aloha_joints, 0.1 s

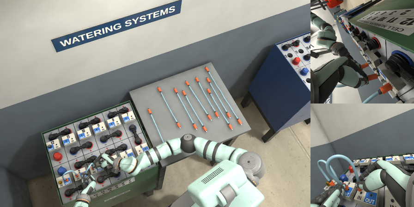R joints 77 -1 -68 65 16 -52 156, 554 274 941, 21 87 -45, 97 -24 0, 0, tips 12 31 105, 13 46 106, 5 39 52. L joints 13 69 -12 102 139 -32 -137, 546 333 937, 94 -10 -31, 11 99 0, 0, tips 10 -32 105, 13 -47 106, 6 -38 52. Torso joints 228. Base. Camera 94 302 2394, 33 -29 -90, -63 -78 2
[0.235, 1.206, -0.217, 1.783, 2.423, -0.552, -2.396, 0.00, 0.010, -0.032, 0.105, 0.013, -0.047, 0.106, 0.006, -0.038, 0.052, 1.351, -0.017, -1.190, 1.128, 0.282, -0.914, 2.727, 0.00, 0.012, 0.031, 0.105, 0.013, 0.046, 0.106, 0.005, 0.039, 0.052, 0.228, 0.000, 0.000, 0.000]

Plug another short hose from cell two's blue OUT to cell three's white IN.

[0.240, 1.190, -0.221, 1.767, 2.420, -0.561, -2.403, 0.00, 0.015, -0.056, 0.094, 0.018, -0.024, 0.095, 0.005, -0.039, 0.052, 1.348, -0.029, -1.194, 1.104, 0.267, -0.898, 2.730, 0.00, 0.015, 0.054, 0.095, 0.018, 0.021, 0.094, 0.005, 0.039, 0.052, 0.228, 0.000, 0.000, 0.000]
